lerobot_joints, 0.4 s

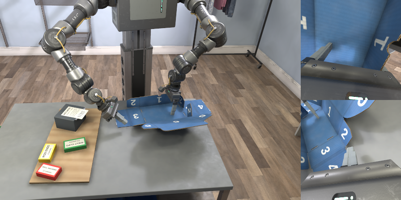R joints 62 48 -114 84 -3 12 58, 525 -246 51, 31 67 -68, 91 -42 0, 0. L joints 72 7 -122 88 -47 -16 76, 426 45 15, 1 -14 -99, -100 5 -2, 110. Torso joints 799. Base. Camera 1484 -458 876, -77 28 -57, 32 95 4
{"right_j1.pos": 61.6, "right_j2.pos": 47.8, "right_j3.pos": -114.2, "right_j4.pos": 83.7, "right_j5.pos": -3.0, "right_j6.pos": 11.7, "right_j7.pos": 58.0, "right_grip.pos": 0, "left_j1.pos": 71.8, "left_j2.pos": 6.6, "left_j3.pos": -122.3, "left_j4.pos": 87.7, "left_j5.pos": -46.6, "left_j6.pos": -16.0, "left_j7.pos": 75.5, "left_grip.pos": 100, "t1.pos": 798.7, "forward.pos": 0.0, "left.pos": 0.0, "turn_left.pos": 0.0}

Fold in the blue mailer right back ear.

{"right_j1.pos": 59.4, "right_j2.pos": 39.8, "right_j3.pos": -112.7, "right_j4.pos": 77.5, "right_j5.pos": -2.0, "right_j6.pos": 10.6, "right_j7.pos": 60.3, "right_grip.pos": 0, "left_j1.pos": 71.1, "left_j2.pos": 6.3, "left_j3.pos": -122.5, "left_j4.pos": 85.2, "left_j5.pos": -46.1, "left_j6.pos": -13.8, "left_j7.pos": 74.1, "left_grip.pos": 100, "t1.pos": 797.5, "forward.pos": -0.1, "left.pos": 0.0, "turn_left.pos": 0.0}
